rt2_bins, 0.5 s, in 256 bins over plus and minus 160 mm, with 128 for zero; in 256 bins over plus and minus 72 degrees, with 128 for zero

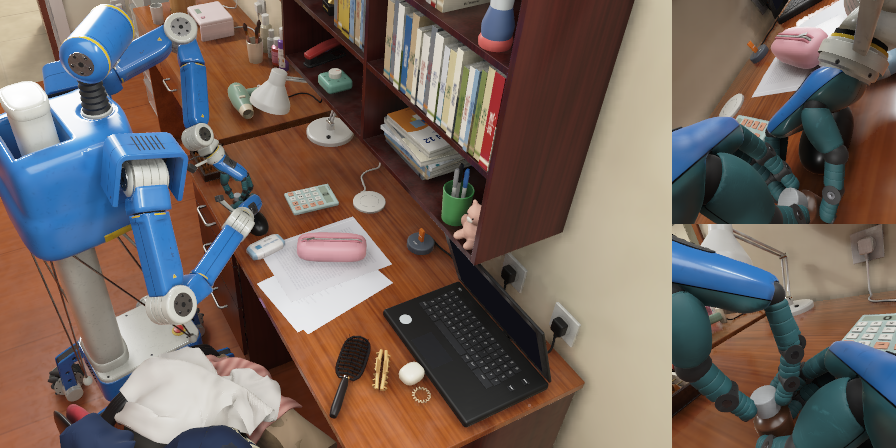R 381 -82 26, -4 84 -53, 100 6 3, 27, tips 15 26 124, 20 68 125, 4 68 125. L 379 -80 58, 0 0 -100, -73 69 0, 15, tips 15 -31 124, 20 -60 125, 4 -61 125. Camera -346 -1575 1399, 44 60 -66, 81 -59 1

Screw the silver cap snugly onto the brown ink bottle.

0 128 128 128 128 128 128 222 128 128 128 128 128 128 128 128 128 127 129 128 128 128 27 255 128 128 128 128 128 128 128 128 128
